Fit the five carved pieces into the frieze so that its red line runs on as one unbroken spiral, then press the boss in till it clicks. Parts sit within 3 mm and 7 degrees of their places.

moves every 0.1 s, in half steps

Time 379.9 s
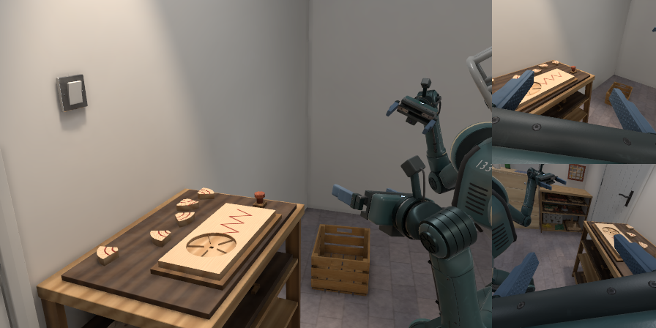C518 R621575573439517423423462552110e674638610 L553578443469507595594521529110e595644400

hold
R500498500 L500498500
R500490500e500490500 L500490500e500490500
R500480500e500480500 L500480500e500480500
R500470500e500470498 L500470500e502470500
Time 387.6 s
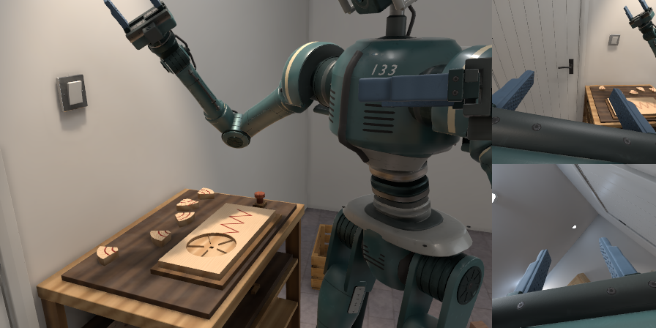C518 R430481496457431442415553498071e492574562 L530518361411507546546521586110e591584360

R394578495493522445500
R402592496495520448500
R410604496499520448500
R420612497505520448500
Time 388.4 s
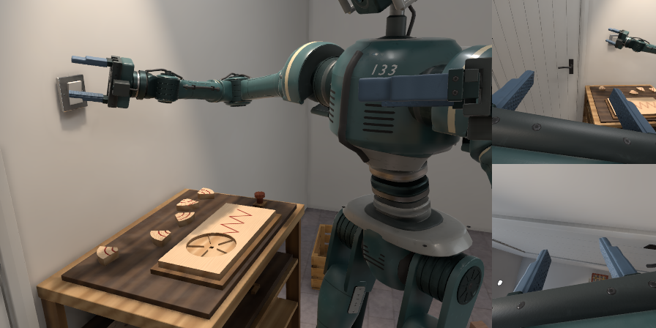C518 R400524495410480461471594518071e493547577 L530518361411507546546521586110e591584360

R476630504515516455500
R486630507517516455500
R497630510519514455500
R505628512519514455500
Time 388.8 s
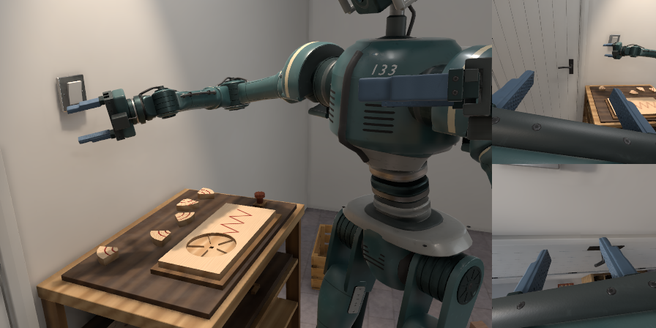C518 R396555498406520474510594533071e490549574 L530518361411507546546521586110e591584360

R515628517521514455500
R523628522523512455500
R533624524523512457500
R540620527525512458500
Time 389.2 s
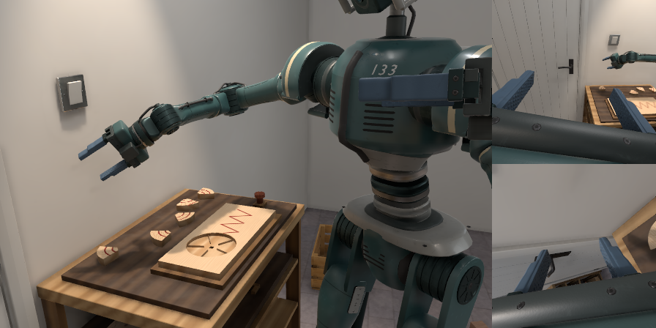C518 R402583502416552488543579545071e489553572 L530518361411507546546521586110e591584360

R550616531527510456500
R558612534527510456500
R564606540529510456500
R571600543529508456500
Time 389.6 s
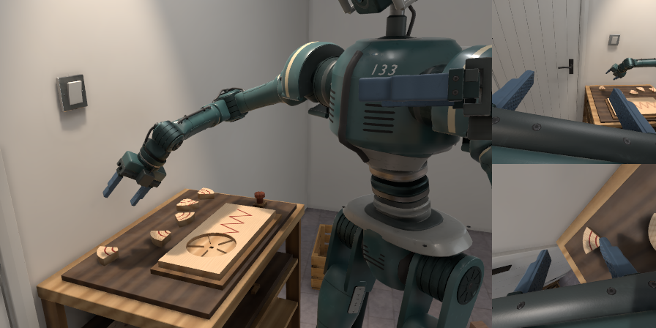C518 R415607510437578508568549554071e488557570 L530518361411507546546521586110e591584360

R579592545531508454500
R583584549533508454500
R575568545529506460500
R564550538524504467500
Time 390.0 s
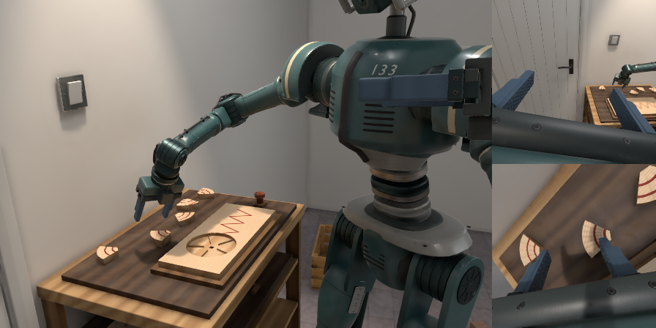C518 R432623520465589529581513557071e488560568 L530518361411507546546521586110e591584360

R550534529520502475500
R533520518513502483500
R517510509
hold
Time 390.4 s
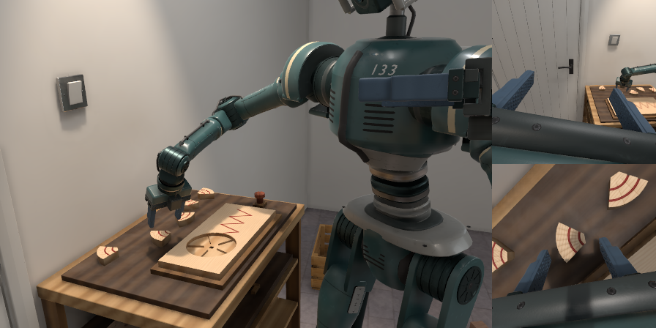C518 R438627523475590536582500557071e488562567 L530518361411507546546521586110e591584360

R500500502500500500500
hold
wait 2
R494502498
R490506497500502500500
